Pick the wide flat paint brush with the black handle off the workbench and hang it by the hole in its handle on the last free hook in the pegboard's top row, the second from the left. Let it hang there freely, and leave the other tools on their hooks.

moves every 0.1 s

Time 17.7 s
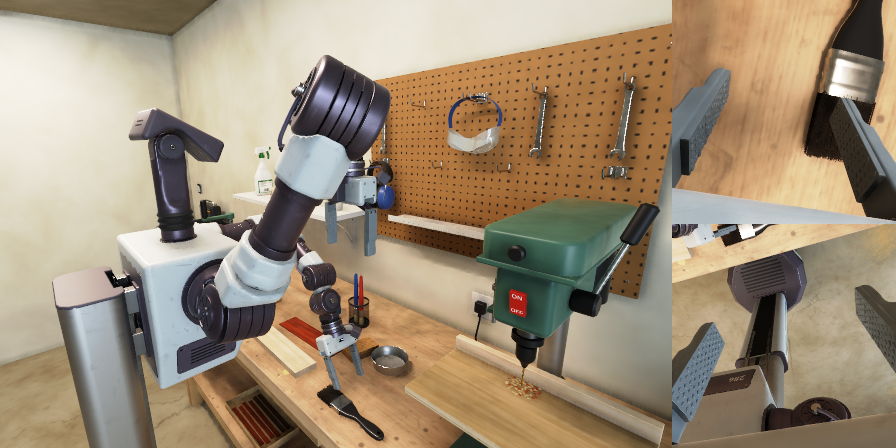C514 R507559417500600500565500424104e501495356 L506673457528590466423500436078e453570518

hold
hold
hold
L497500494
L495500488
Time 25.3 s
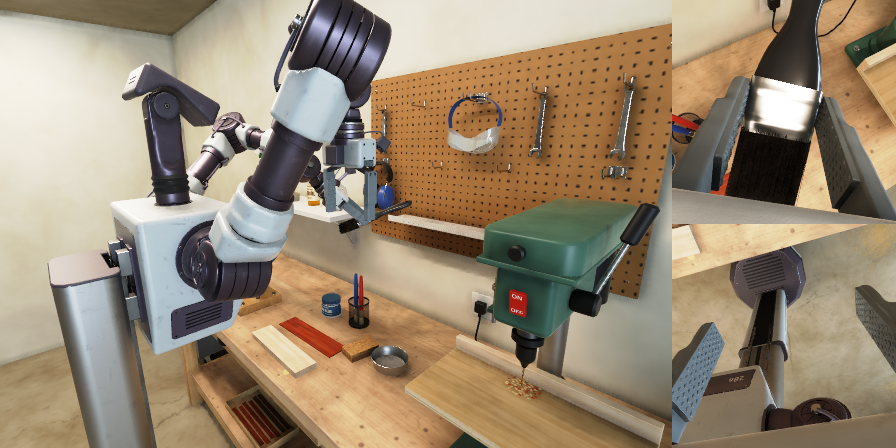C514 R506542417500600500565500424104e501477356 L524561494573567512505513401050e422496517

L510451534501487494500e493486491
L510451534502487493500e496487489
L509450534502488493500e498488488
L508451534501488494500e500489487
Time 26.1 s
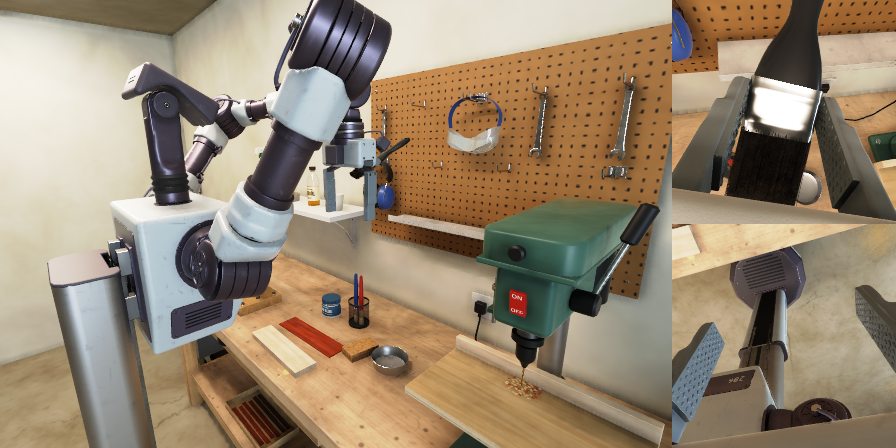C514 R506542417500600500565500424104e501477356 L533522521574555539540511409050e420486506

L506465523502491495500
L504470520501492496500
L502476516501494497500
L501482511501496497500
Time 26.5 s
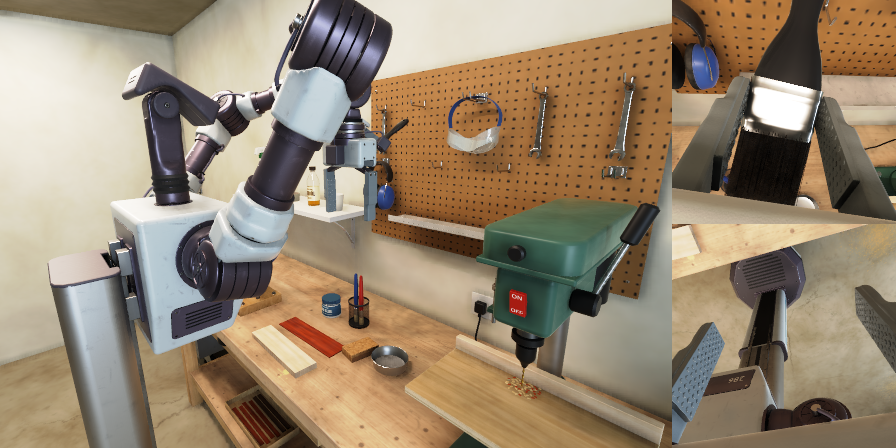C514 R507542417500600500565500424104e501477356 L536510529572550548550510414050e424484501

L500488507501497498500
L499492505
L498496502500499499500
L498498500
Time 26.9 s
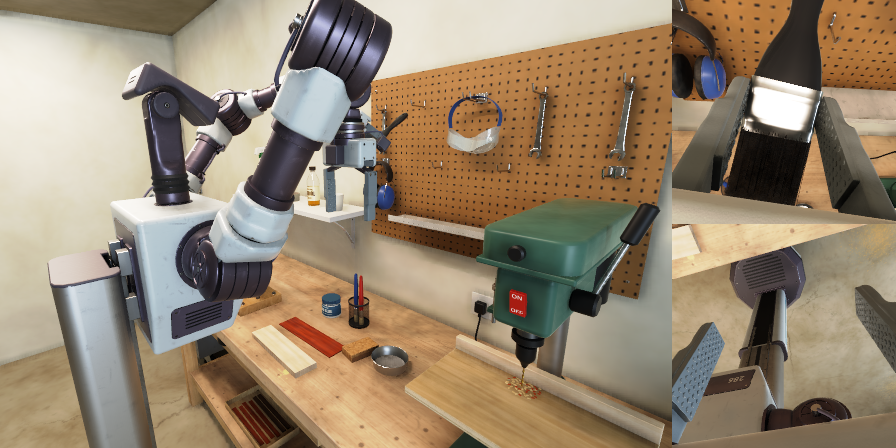C514 R507542417500600500565500424104e501477356 L536506532571549550553510416050e425484500

hold
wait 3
L497499499
hold
L497499499
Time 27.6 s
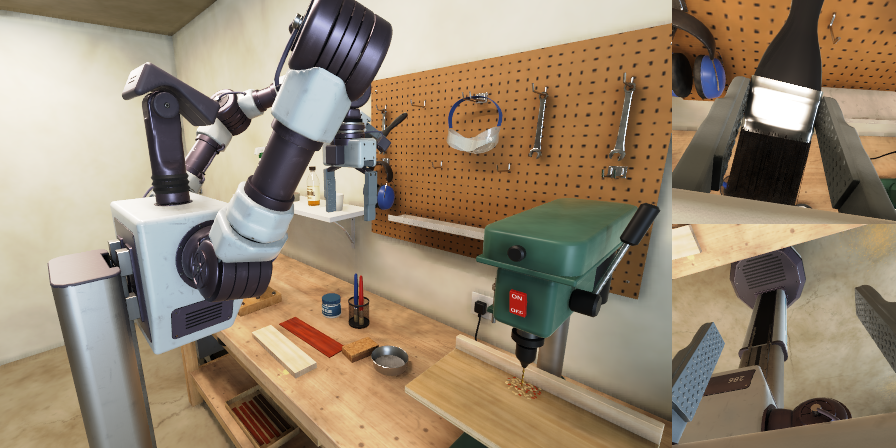C514 R507542417500600500565500424104e501477356 L536506532572549550553509416050e425484500

hold
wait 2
L498494500
L498488500
L498482499499500501500
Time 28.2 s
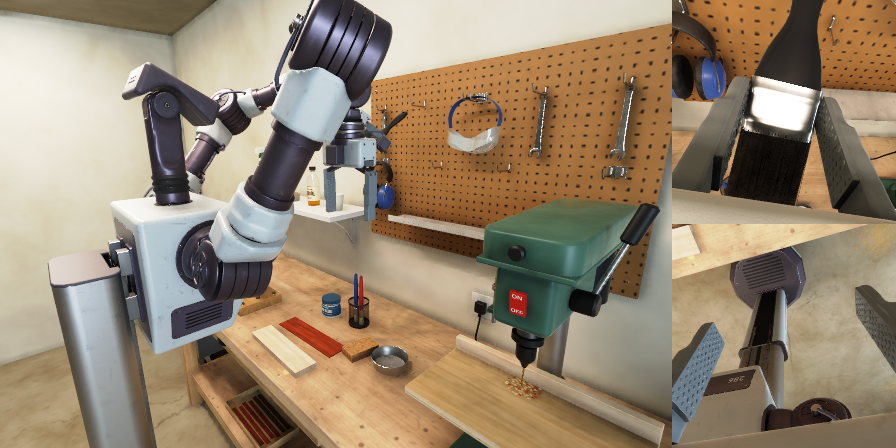C514 R507542417500600500565500424104e501477356 L536504532572549550553509416050e425484499

L499480499
L500478500
L500478500500500501500
L500479502
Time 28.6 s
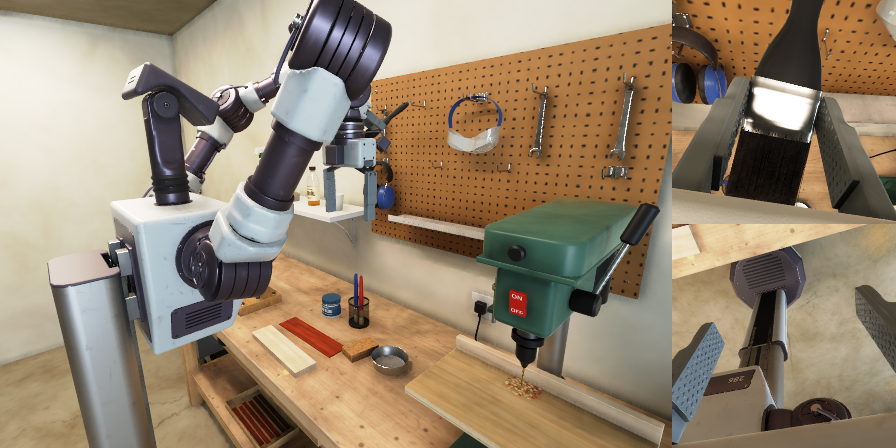C514 R506542417500600500565500424104e501477356 L537496532571550550553509415050e429482493

L502483504
L504487505500500500500
L504490506
L504493506
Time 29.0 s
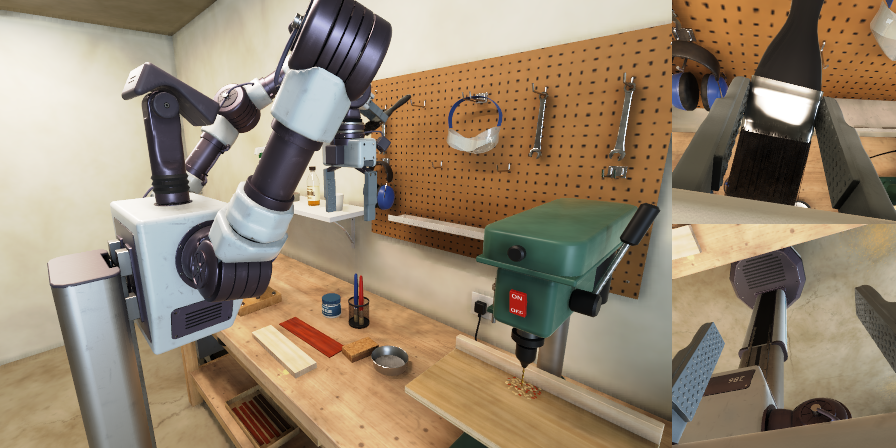C514 R507542417500600500565500424104e501477356 L539491534570551549552509415050e435483487

L503495505
L502497503
L500499502
L499500501
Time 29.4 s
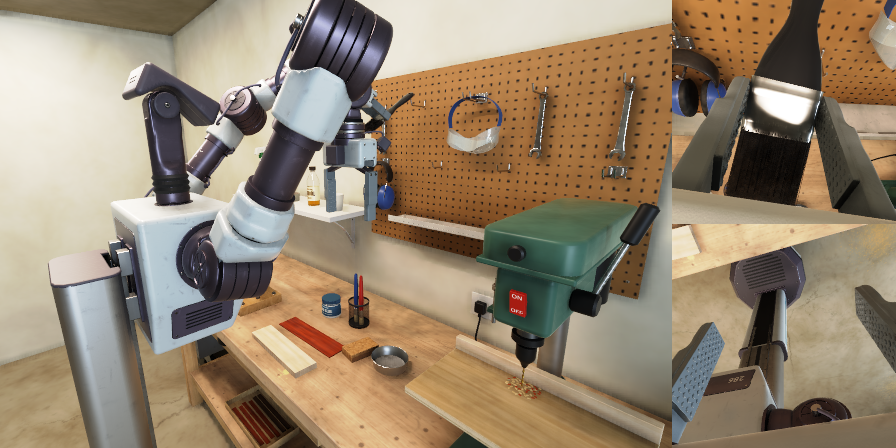C514 R507542417500600500565500424104e501477356 L541490535570551549552510415050e439484484

L498499502
hold
hold
hold
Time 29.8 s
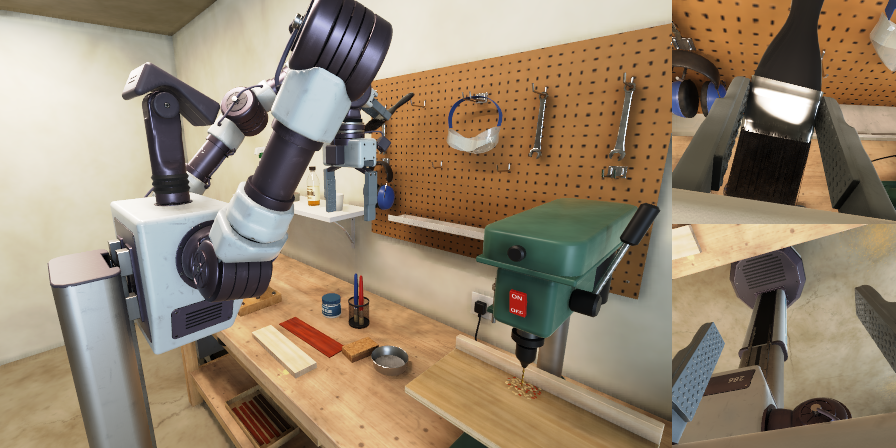C514 R507542417500600500565500424104e501477356 L541489536570551549552510415050e440485484

L497500499
hold
hold
L497500500
L497502501
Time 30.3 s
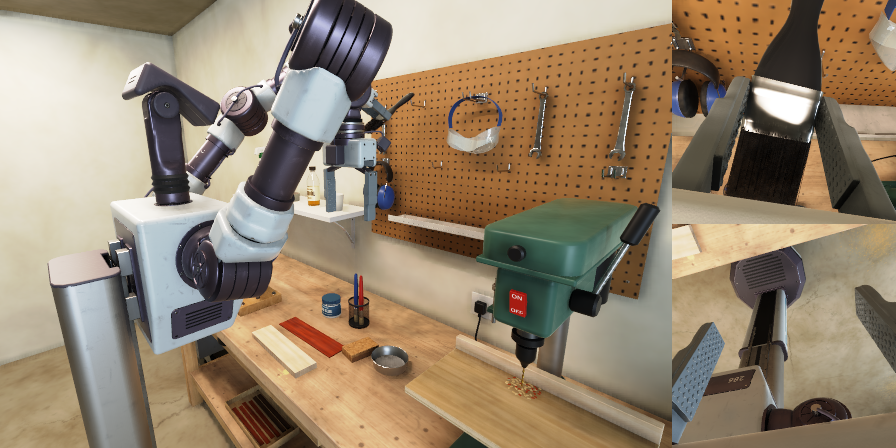C514 R507542417500600500565500424104e501477356 L541490536570551549553510415050e440485484

L498504502
L499505502
L499505502
L499505502
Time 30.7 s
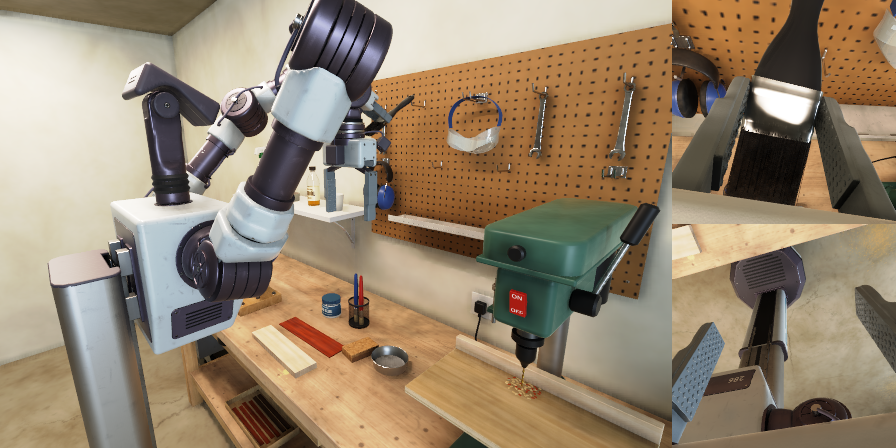C514 R507542417500600500565500424104e501477356 L542492537570551550553510416050e440485486

L499505501
L499504501
L499504501
L499504501
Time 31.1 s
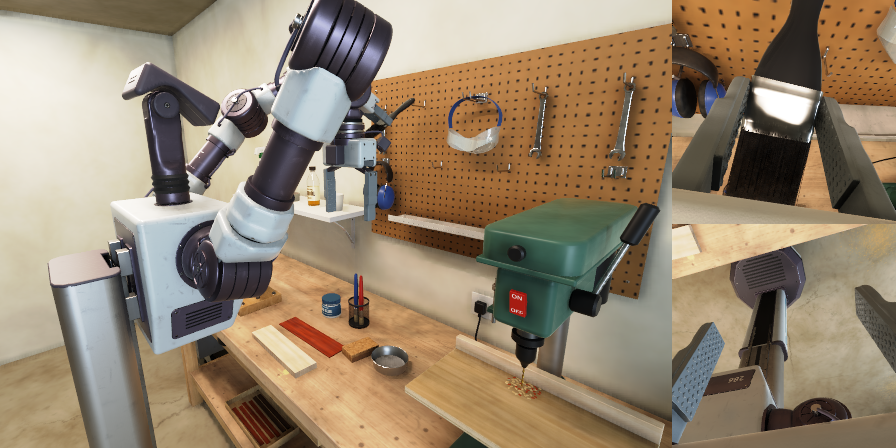C514 R507542417500600500565500424104e501477356 L543494537570551550553510415050e439486487

L498503501
hold
L497500500
hold
hold
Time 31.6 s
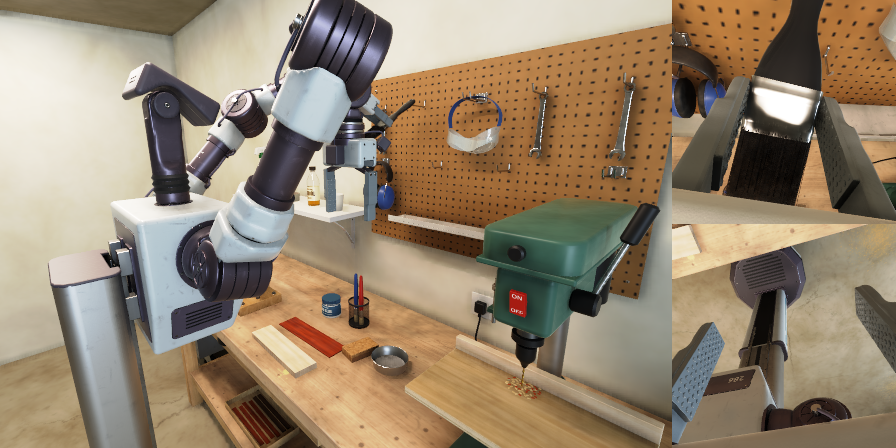C514 R507542417500600500565500424104e501477356 L543495537570551549553510415050e439486488

hold
hold
L497499500
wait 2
L499503502501500498500
L501506503502500497500
L502508504504499495500e490502516
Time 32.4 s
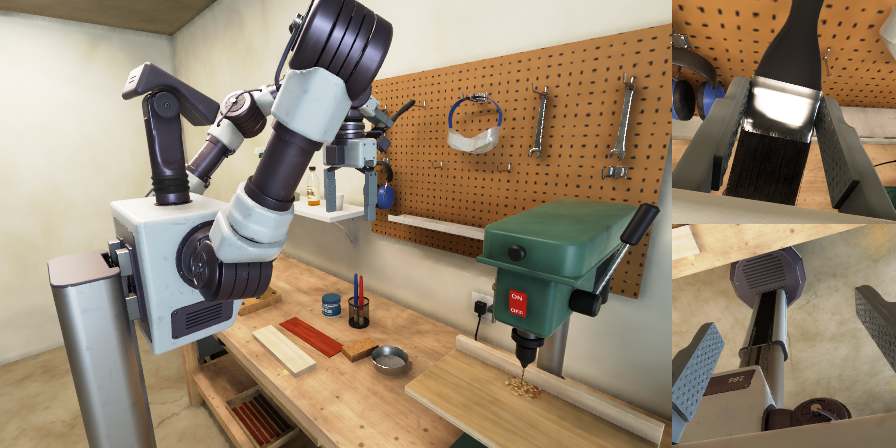C514 R507542417500600500565500424104e501477356 L543496538571549550553510416050e438486491

L503508504505499493500e488502518
L505509504506499491500
L506509504506499490500
L507510505506498489500
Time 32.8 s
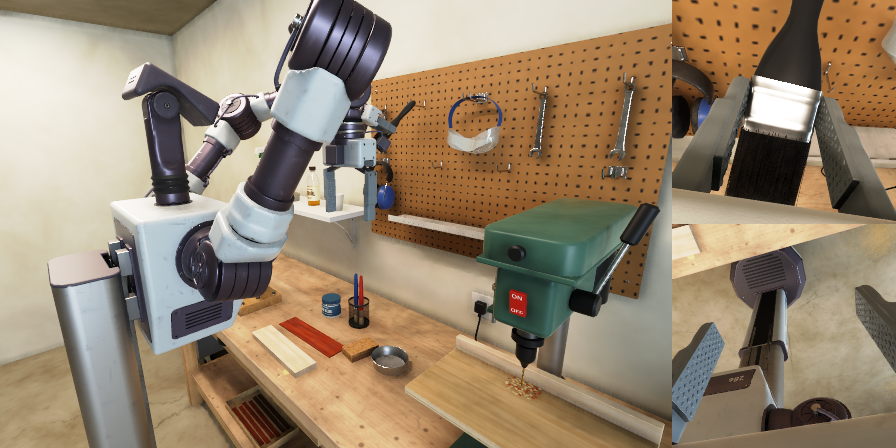C514 R506542417500600500565500424104e501477356 L546500539575537555556510417050e433487499

L508510506506498489500
L508509507507499490500
L508508507507499490500
L508508507506499490500
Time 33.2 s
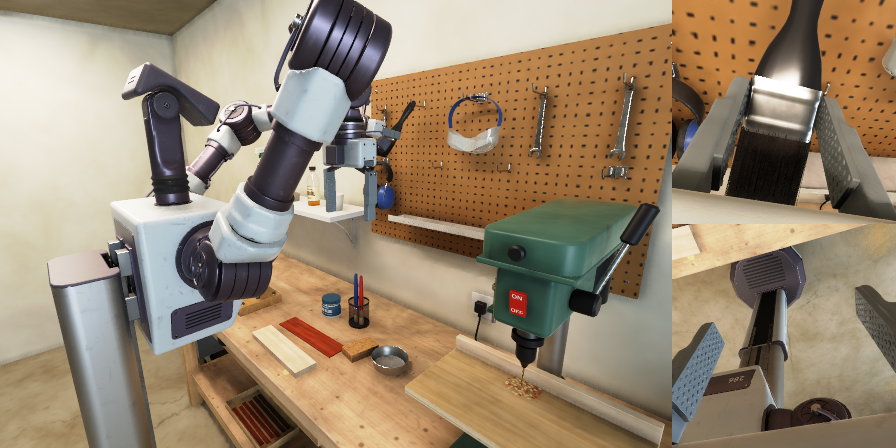C514 R507542417500600500565500424104e501477356 L550503542578519559559509420050e432492505

L509507507506499490500
L509506507506498490500e511512505
L510506507505498490500e513513503
L510505507505499490500e514518507
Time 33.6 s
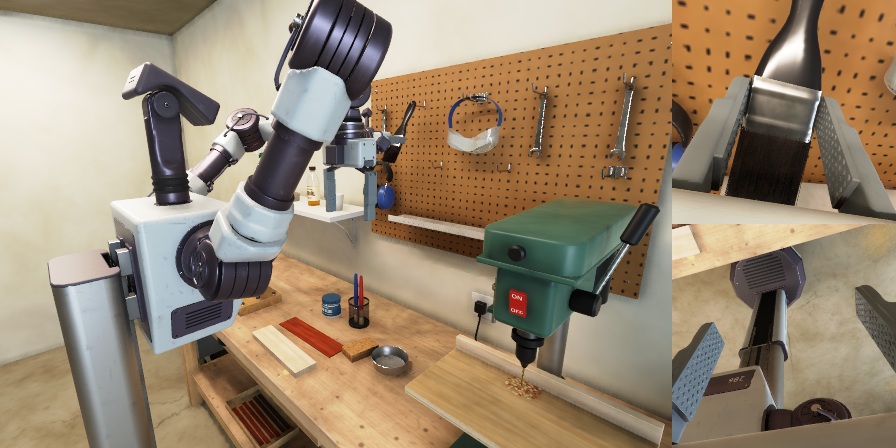C514 R507542417500600500565500424104e501477356 L555506544579502562562507421050e435497508

L510504508506499490500e513523511
L510504509506499490500e514522508
L510503508506499490500
L510502507506500490500
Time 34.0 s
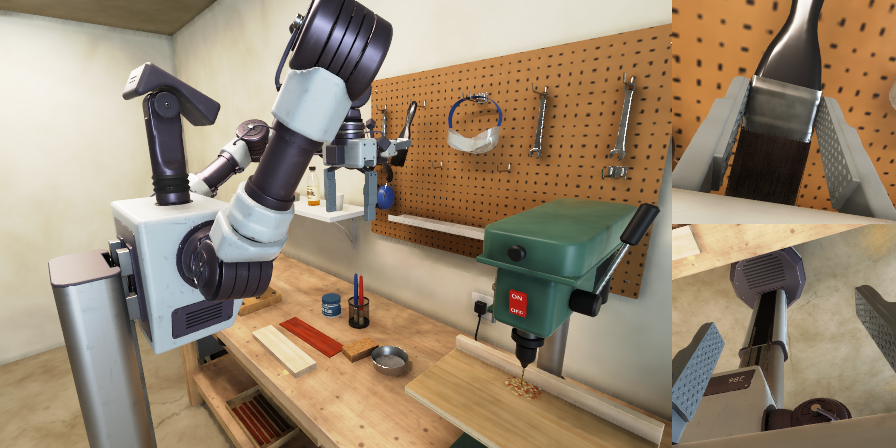C514 R507542418500600500565500424104e501477356 L560508548577486562563505423050e440504511

L510502507506499490500
L511501507506500489500e520526501
L512501508506500489500
L511501509506500490500
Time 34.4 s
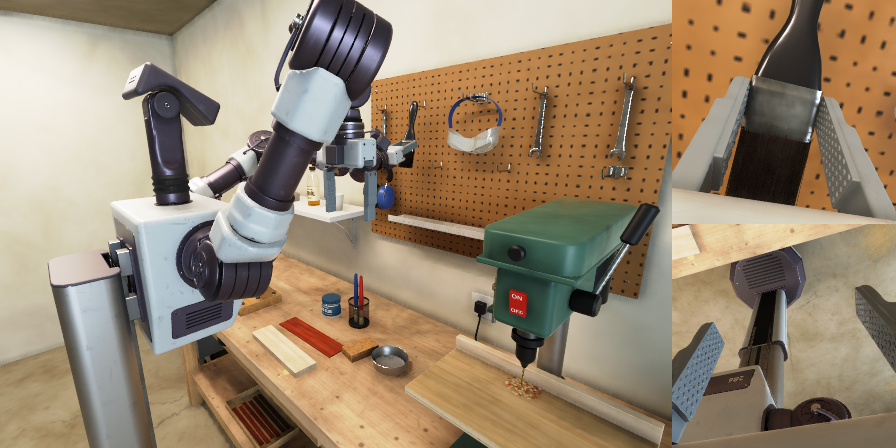C514 R506542417500600500565500424104e501477355 L566509551573470561564501423050e447513510

L509500507505500492500
L506499505503500495500e514521497
L503499504e510518500
L501499503e507514500
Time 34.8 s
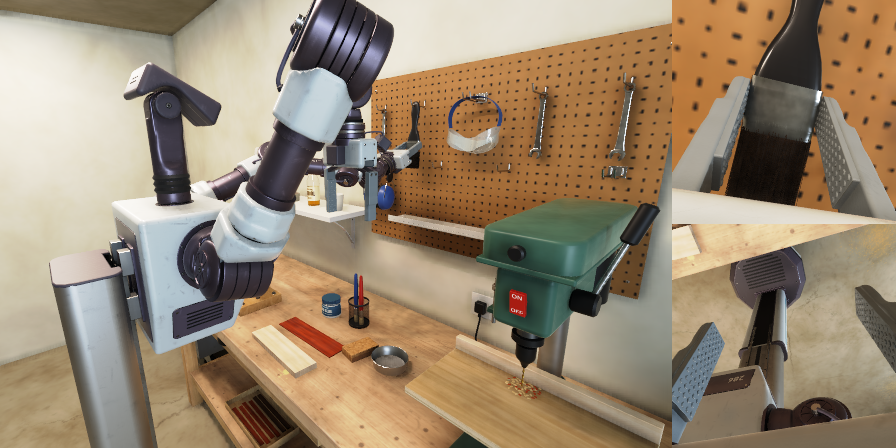C514 R507542417500600500565500424104e501477355 L570510554570462560565499424050e453520509

L500500502e506511499
Le504509500
hold
hold
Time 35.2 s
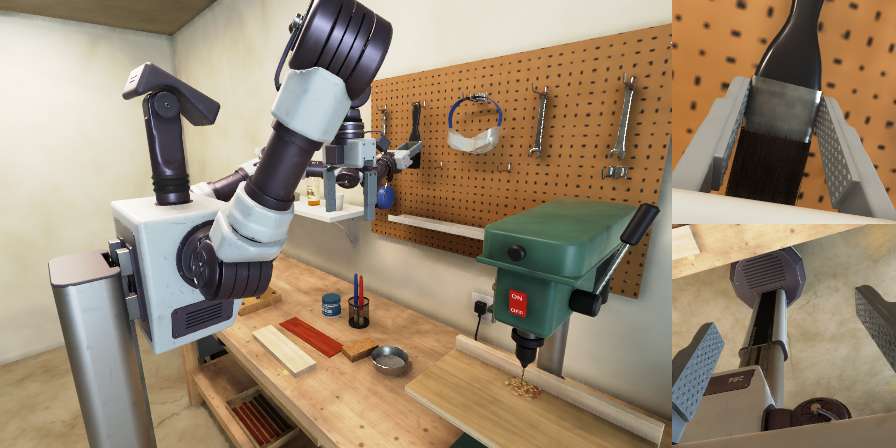C514 R507542417500600500565500424104e501477355 L571510554571462560564499424050e453522509

hold
hold
L497498500500500500518
hold
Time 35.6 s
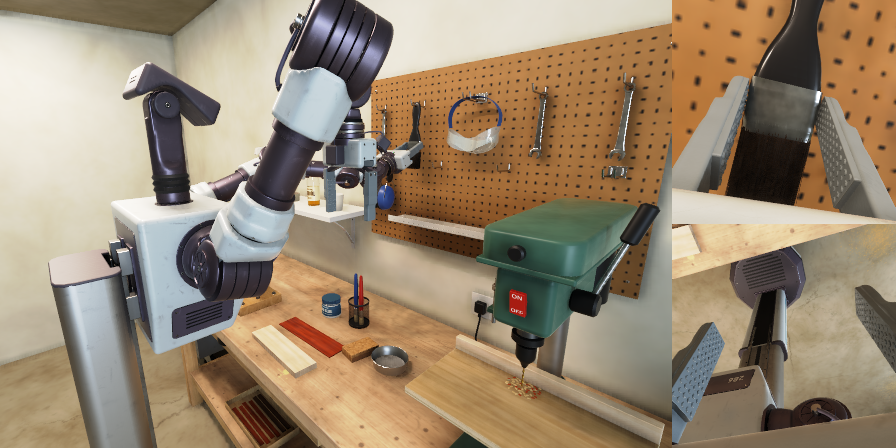C514 R507542417500600500565500424104e501477355 L571510554571462560564500423054e453522509

L497499500
hold
hold
hold
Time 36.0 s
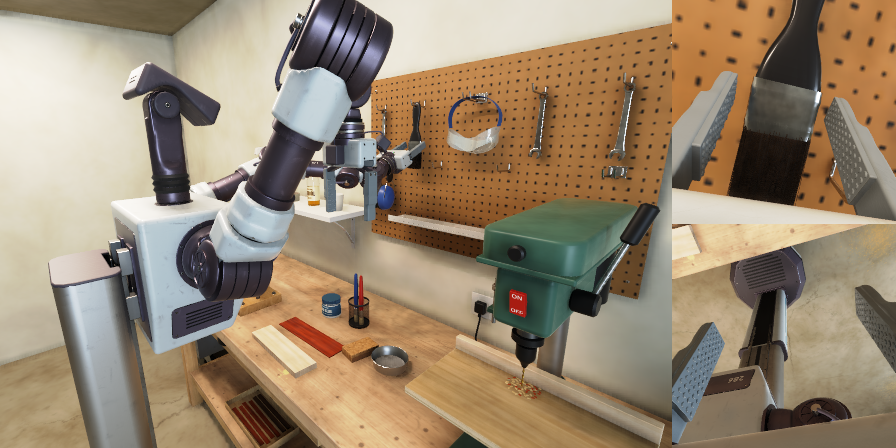C514 R507542417500600500565500424104e501477355 L571510554571462560564500424068e453522510

L495498497500500500522
L491496493
L482491487
L473487479
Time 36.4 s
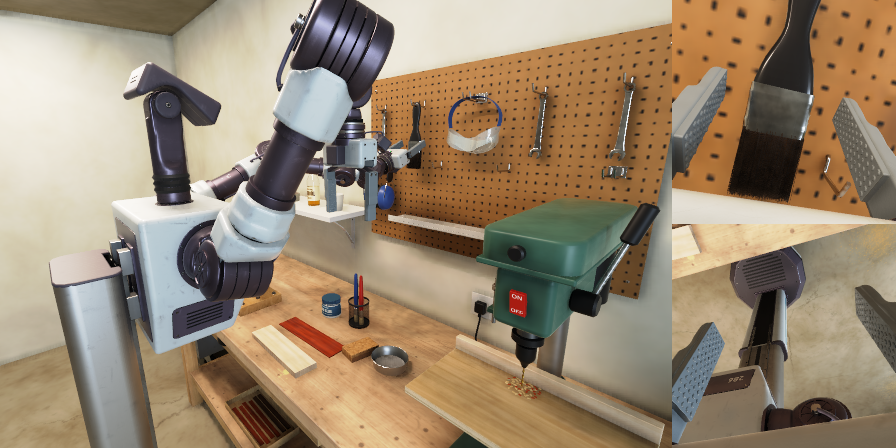C514 R507542417500600500565500424104e501477355 L567508551571462560564500423088e450519511

L466483473e474475509
L464483471e474477508
L468484474e478483507
L477489481e485490505
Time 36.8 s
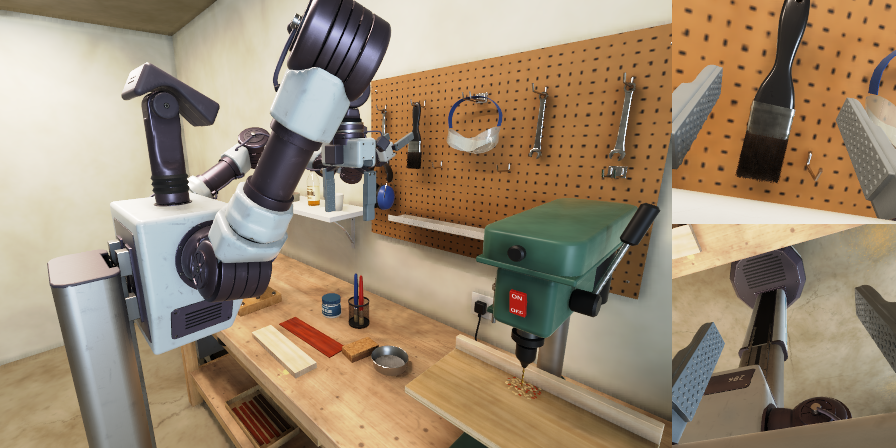C514 R506541417500600500565500424104e501477355 L553502540571462559564500423090e439509515

L486493489
L494497495
hold
hold
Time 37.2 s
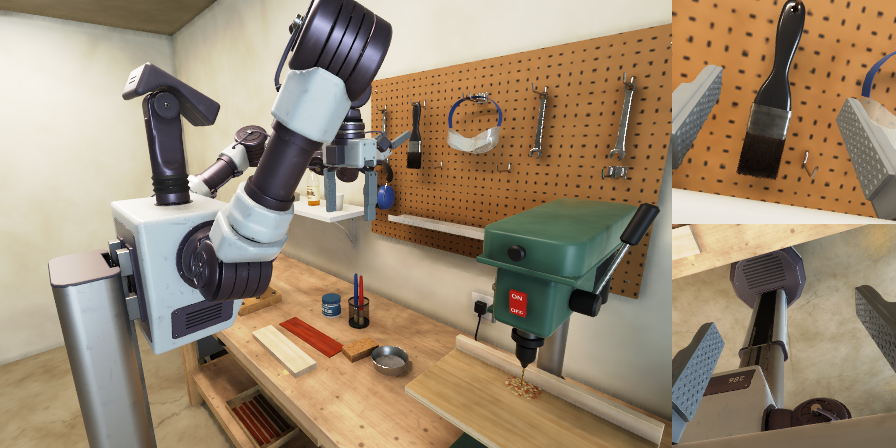C514 R507542417500600500565500424104e501477356 L552501538571462560564500424090e436507516

hold
hold
hold
hold
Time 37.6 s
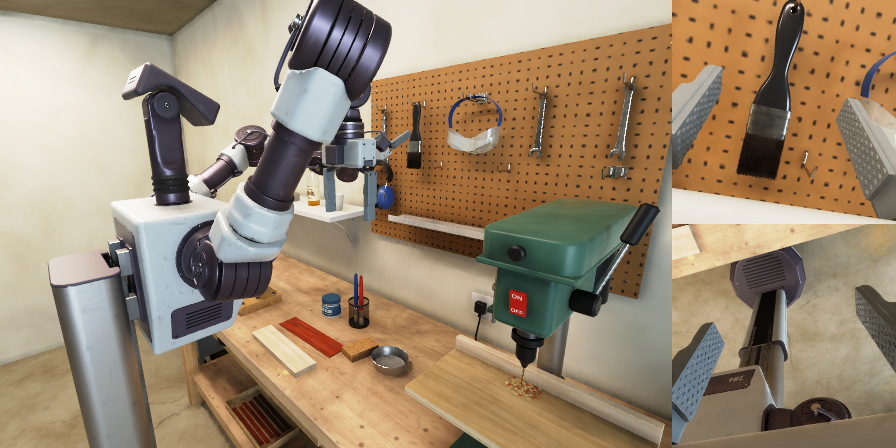C514 R506542417500600500565500424104e501477355 L551501538571462560564500424090e436507516

L498499500
hold
hold
hold
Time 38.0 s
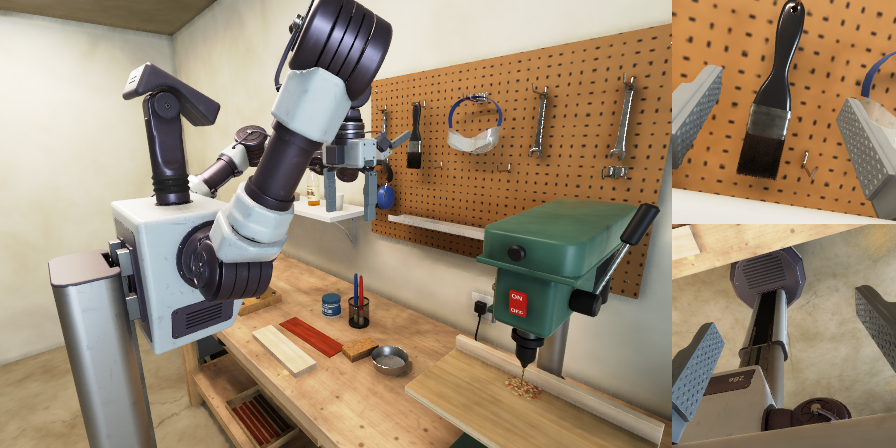C514 R507542417500600500565500424104e501477356 L552501538571462560564500423090e436507516

hold
hold
hold
hold
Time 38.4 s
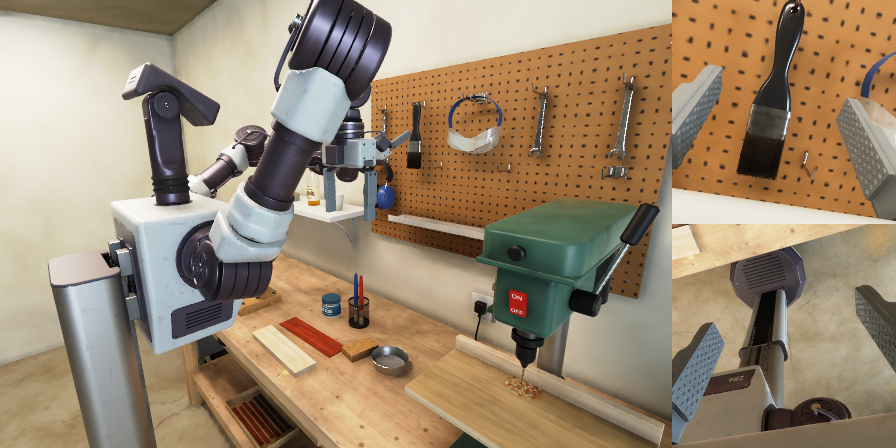C514 R506542417500600500565500424104e501477355 L551501538571462560564500423090e436507516

hold
hold
hold
hold
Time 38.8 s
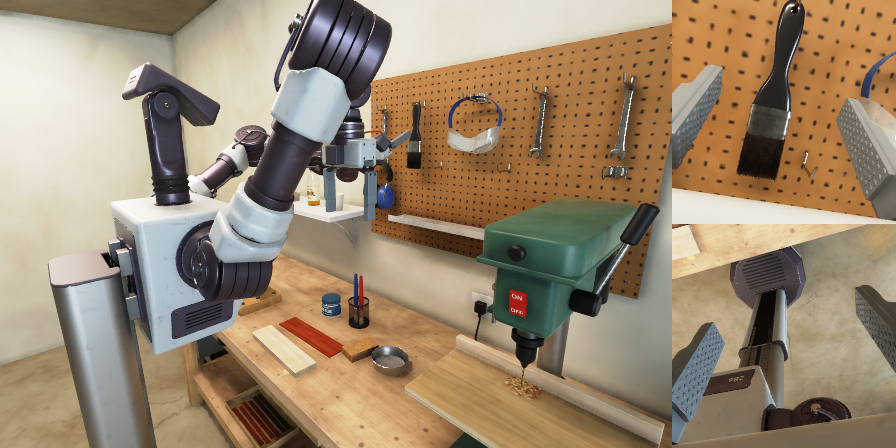C514 R506542417500600500565500424104e501477355 L551501538571462560564500424090e436507516

done
